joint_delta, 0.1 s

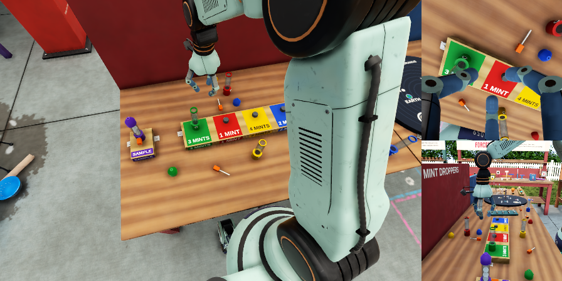R joints -11 24 93 -2 56 108, 500 97 188, -1 -1 -100, -10 -99 1, 42, tips 0 -29 147, 25 14 147, -25 15 147. Torso joints 292. Base. Head -14 62. Camera 34 195 685, 45 -11 -88, -24 -97 0

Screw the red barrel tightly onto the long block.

R557555416505526195499t500501500i500500500m500499500 B500500500 E501500
